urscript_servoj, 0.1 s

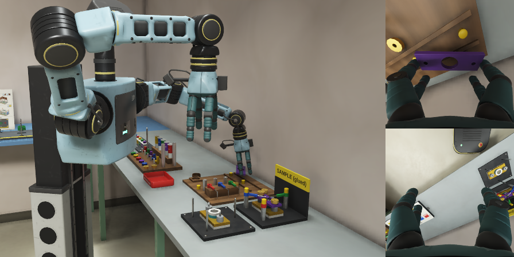R joints -10 132 31 109 -45 90 125, 389 -270 381, 0 0 -100, 0 100 0, 112, tips 19 -66 131, 19 66 131, -19 66 131, -19 -66 131. L joints 91 80 -112 85 -90 58 98, 471 511 56, 19 1 -98, -5 100 0, 106, tips 19 61 131, 19 -62 131, -19 -49 133, -19 48 133. Torso joints 664. Base. Camera 509 -1156 566, -16 97 -20, 99 16 1
servoj([-0.1681, 2.3087, 0.5474, 1.9043, -0.7879, 1.5774, 2.1806]) # right
rq_move(0) # right
set_thumb([0.019, -0.066, 0.131]) # right
set_index([0.019, 0.066, 0.131]) # right
set_middle([-0.019, 0.066, 0.131]) # right
set_ring([-0.019, -0.066, 0.131]) # right
servoj([1.5811, 1.4022, -1.9515, 1.4873, -1.5695, 1.0121, 1.7104]) # left
rq_move(13) # left
set_thumb([0.019, 0.061, 0.131]) # left
set_index([0.019, -0.062, 0.131]) # left
set_middle([-0.019, -0.049, 0.133]) # left
set_ring([-0.019, 0.048, 0.133]) # left
set_torso([0.664])
set_base([0.000, 0.000, 0.0000])

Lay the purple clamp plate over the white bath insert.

servoj([1.5466, 1.4718, -1.9231, 1.5318, -1.4460, 0.9336, 1.2018]) # left
rq_move(50) # left
set_thumb([0.019, 0.045, 0.134]) # left
set_index([0.019, -0.038, 0.134]) # left
set_middle([-0.019, -0.037, 0.134]) # left
set_ring([-0.019, 0.036, 0.134]) # left
set_base([0.000, 0.000, 0.0001])
